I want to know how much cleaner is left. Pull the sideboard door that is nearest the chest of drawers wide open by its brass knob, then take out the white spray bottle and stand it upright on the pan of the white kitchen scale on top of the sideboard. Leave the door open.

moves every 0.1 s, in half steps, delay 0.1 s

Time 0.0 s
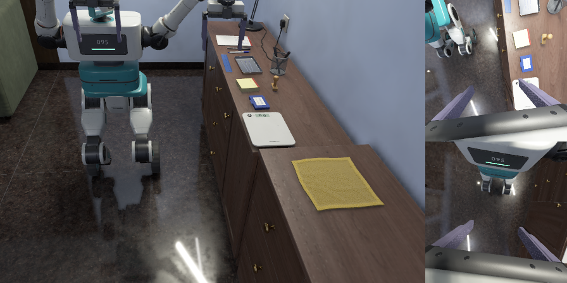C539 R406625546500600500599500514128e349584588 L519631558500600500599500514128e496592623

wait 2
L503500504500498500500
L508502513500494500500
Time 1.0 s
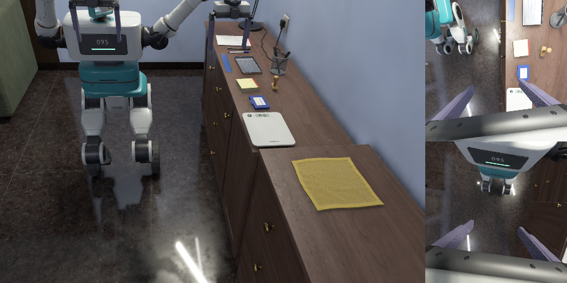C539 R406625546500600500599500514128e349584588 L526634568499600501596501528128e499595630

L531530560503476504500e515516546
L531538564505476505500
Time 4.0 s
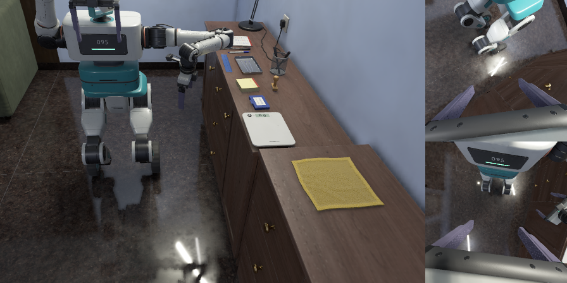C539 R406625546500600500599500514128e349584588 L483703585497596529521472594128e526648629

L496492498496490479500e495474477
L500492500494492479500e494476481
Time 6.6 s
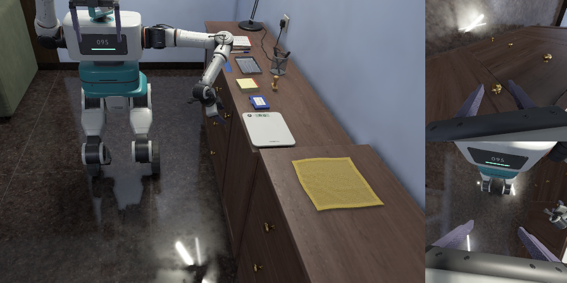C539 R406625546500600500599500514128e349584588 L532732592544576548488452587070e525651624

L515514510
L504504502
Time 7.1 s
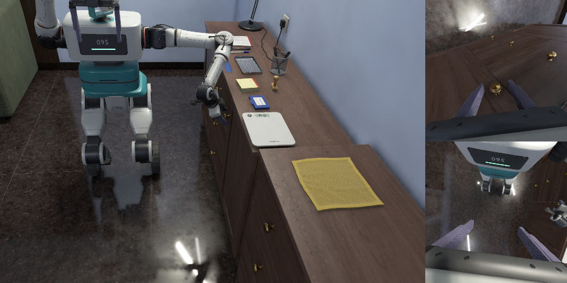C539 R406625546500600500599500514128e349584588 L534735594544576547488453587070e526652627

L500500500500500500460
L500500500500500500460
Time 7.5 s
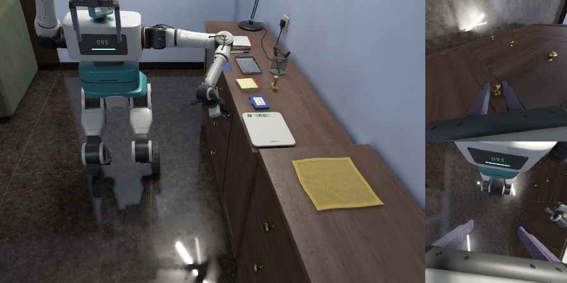C539 R406625546500600500599500514128e349584588 L535735594544577547488453587034e526652627

hold
hold
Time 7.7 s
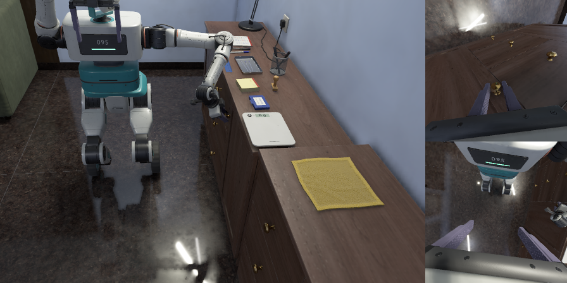C539 R406625546500600500599500514128e349584588 L534735594544577547488453587034e526652627

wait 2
L494500499
L484500498502496500500
L470500494500492500500
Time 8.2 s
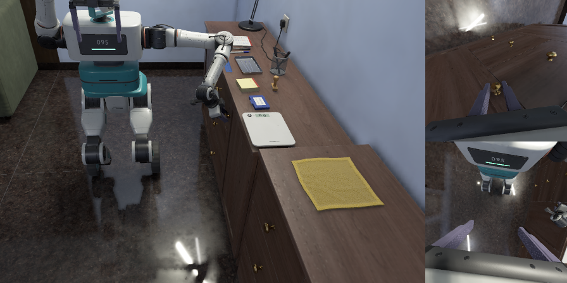C539 R406625546500600500599500514128e349584588 L534735593544577547488453587034e526652627

L459500491500488500500
L441500487500484502500
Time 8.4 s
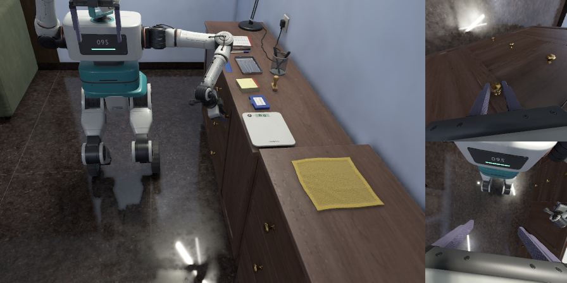C539 R406625546500600500599500514128e349584588 L532735593543576548486453587034e525652625

L424500479500478504500
L411500471499474506500
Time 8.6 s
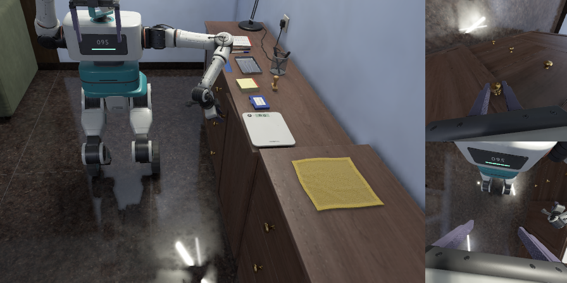C539 R406625546500600500599500514128e349584588 L526735592540576551481453586034e525651621

L404500464499472506500
L402500458499472506500
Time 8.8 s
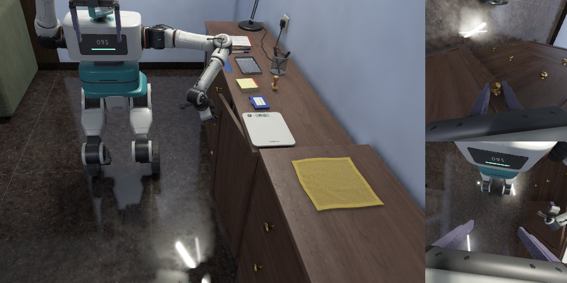C539 R406625546500600500599500514128e349584588 L517735589534577554473453584034e523651613

L405500452497472506500
L407500449498472504500
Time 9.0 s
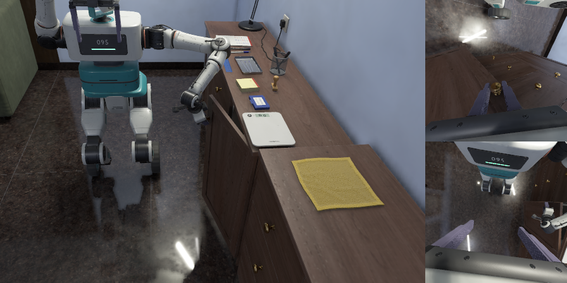C539 R406625546500600500599500514128e349584588 L506735584526577558464452580034e521651605

L410500443498472504500
L415500439496472503500
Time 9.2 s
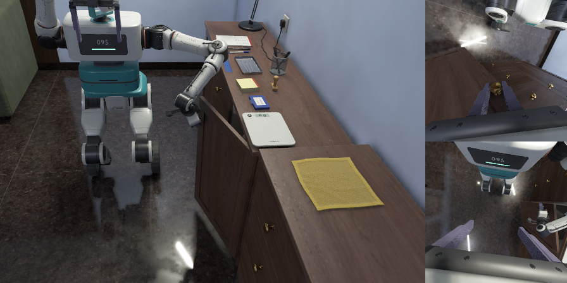C539 R406625546500600500599500514128e349584588 L496735578519578560456452576034e517652598

L417500436496472503500
L420500430496472503500
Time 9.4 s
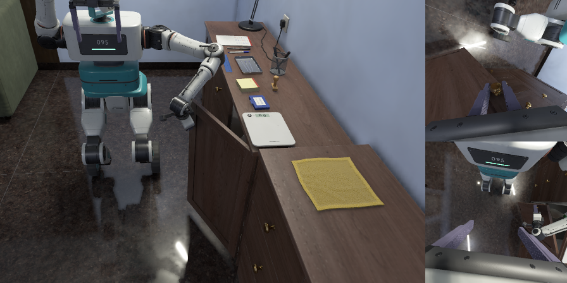C539 R406625546500600500599500514128e349584588 L486735572511578561448452571034e513653591

L422500426498472502500
L429500423498472502500
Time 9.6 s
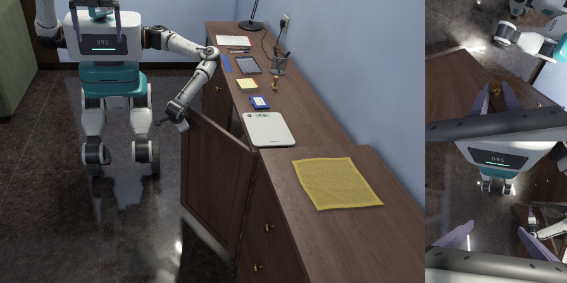C539 R406625546500600500599500514128e349584588 L478735564504579562441452565034e508654584

L433500421496474502500
L441500424496476502500
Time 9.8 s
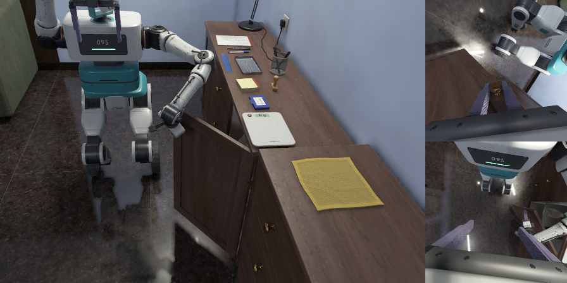C539 R406625546500600500599500514128e349584588 L470735556497579562434452558034e503656578

L452500432498478500500
L462498445498484500500
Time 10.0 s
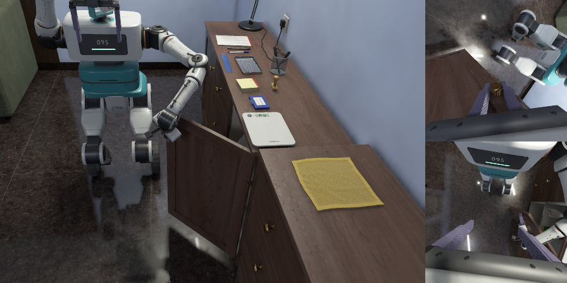C539 R406625546500600500599500514128e349584588 L463735547490579561429452551034e496658572

L473498458496488500500
L481498474496492500500
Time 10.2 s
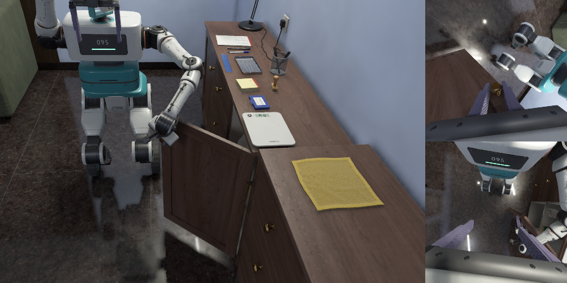C539 R406625546500600500599500514128e349584588 L460735541486579560426452546034e491659569

hold
hold
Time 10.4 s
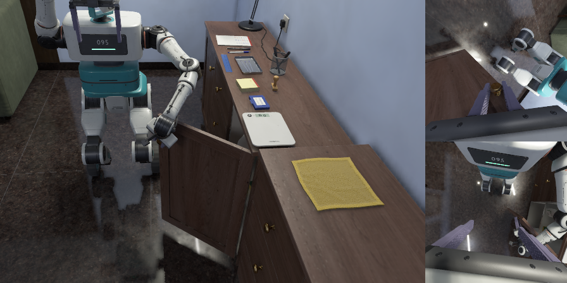C539 R406625546500600500599500514128e349584588 L458735537484579559424452544034e488660567

L496498500
hold
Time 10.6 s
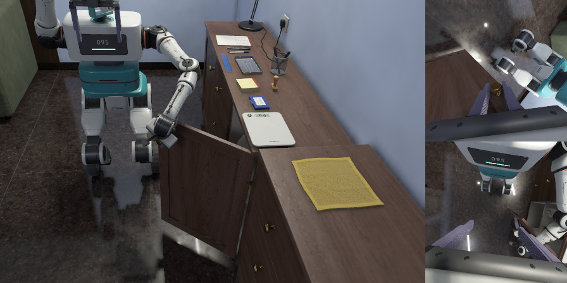C539 R406625546500600500599500514128e349584588 L458735537484579559424452544034e488660567

hold
L500500500500500500500
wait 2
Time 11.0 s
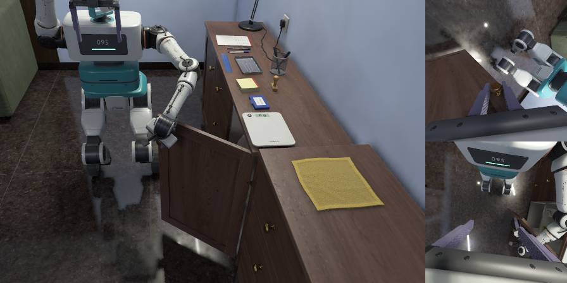C539 R406625546500600500599500514128e349584588 L458735537484579559424452544034e488660567

hold
L500500500
hold
hold
hold
L500500500500500500536
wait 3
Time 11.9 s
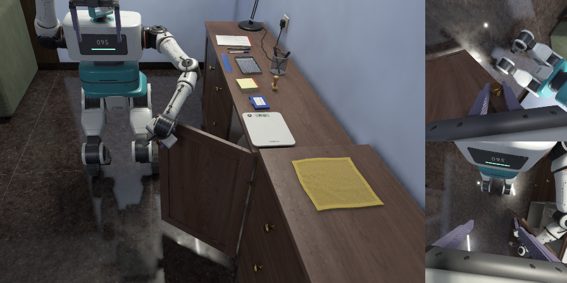C539 R406625546500600500599500514128e349584588 L458735537484579559424452544034e488660567

hold
hold
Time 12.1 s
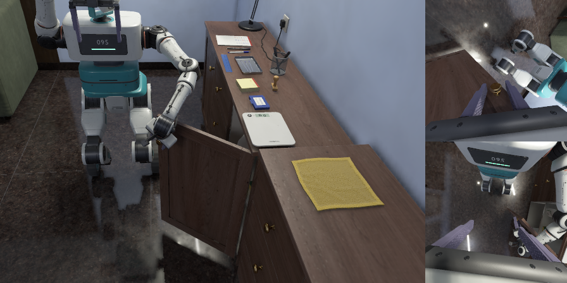C539 R406625546500600500599500514128e349584588 L457735537484579559424452544064e488660567

R502504500500500498460 L502496498
R510516501499502492460e478496495 L505480491498502500500
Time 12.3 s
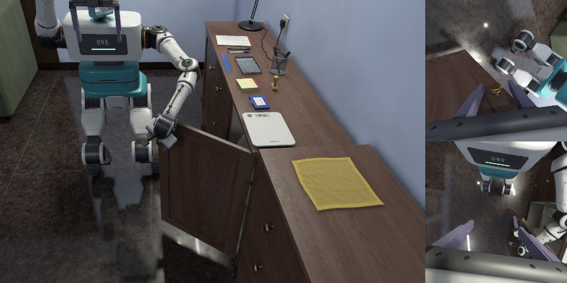C539 R406625546500600500599500514128e349584588 L457735537484579559424452544070e488660567

R520532500498506486460e459494489 L507460479496504498500e491470493
R528546499499508478460e440494481 L512438471492504497500e489448493
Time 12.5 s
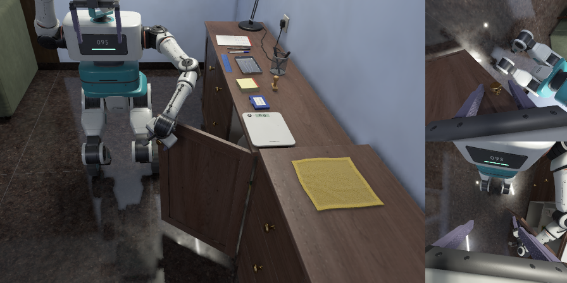C539 R407627546503600500599497513120e347583587 L458733536484580558424452544070e488659567

R534556498498508469472e428500475 L516422470489504495500e496430498
R538560499496510467500e423508469 L517410474483506492500e511424511
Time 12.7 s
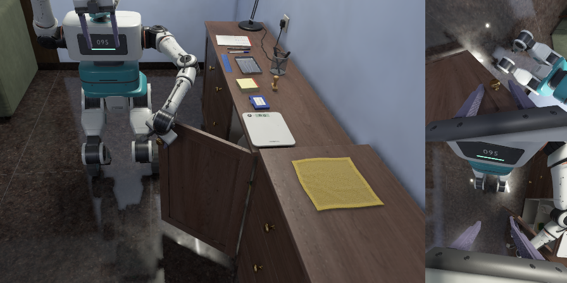C539 R410632546511599499599490510080e341583585 L459726533486581556424454547070e487654566

R540560499496510465500e428514465 L517404480477510491500e519414522
R540556499496510463500 L523406491475514489500e526410537
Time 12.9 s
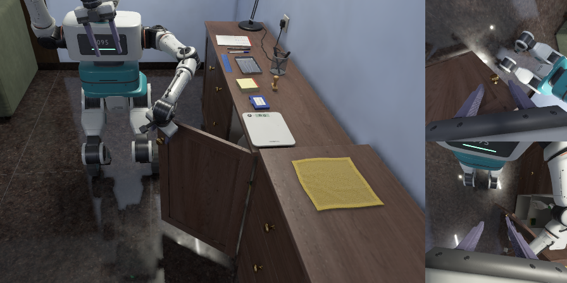C539 R415639546523597497597478507070e333584582 L461717530490585551424460551070e488645567

R538554499496510465500 L534412504476516485500e531422544
R536552498496510465500 L554424521482520482500e536440549
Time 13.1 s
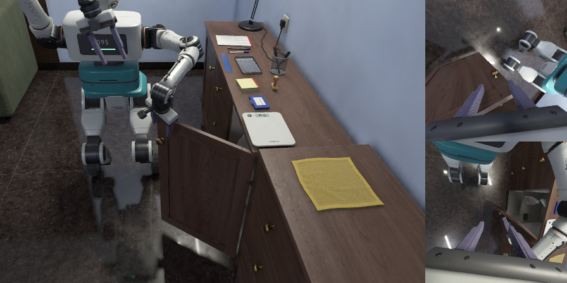C539 R419645546536593494593464503070e326585579 L463706529496590543425469559070e490635570

R537552496496510465500 L570440535490524481540e538454551
R535548496496512465500 L583462548498524480540e540470551
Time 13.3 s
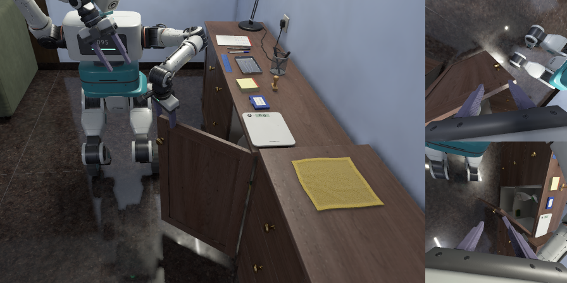C539 R423651546547588491588453501070e322586578 L469697531505594535428479566070e495628576

R535546496496512465500 L588480555502524480540e540484549
R533544496496510465500 L587496561504524480540e542494551
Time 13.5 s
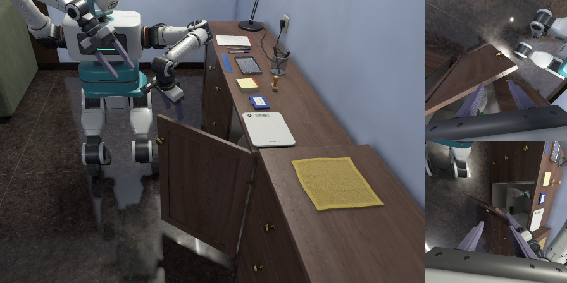C539 R427657545558581488581442497070e319586578 L478692536516593532433486573070e499624582

R531542494496510465500 L585508563507522479540
R531538494496510465500 L583518564507520479524
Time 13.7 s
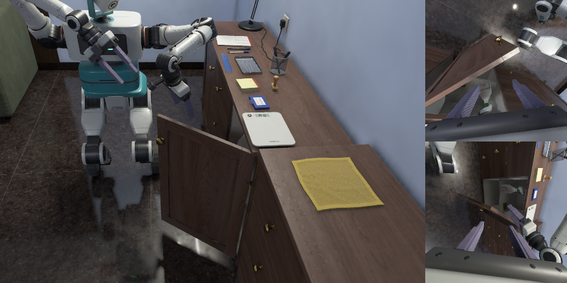C539 R431662545567572485573431495070e318587577 L488692543526591531440490579104e504623588

R531536496496510465500 L579526564504520480500
R527534495496510467500 L575532563504518482500
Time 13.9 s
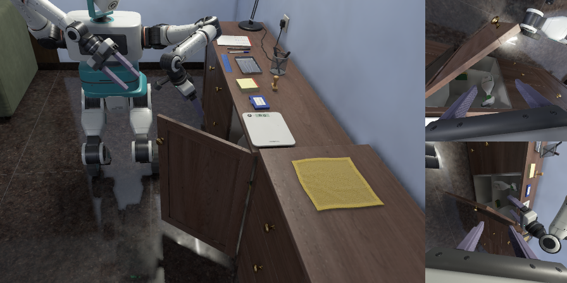C539 R434667544576563481563422493070e321587577 L497694550535588531446493584110e509625594

R523530495498510469500 L571536563504516482500
R519522496497508475500 L567538560502516482500e534526556
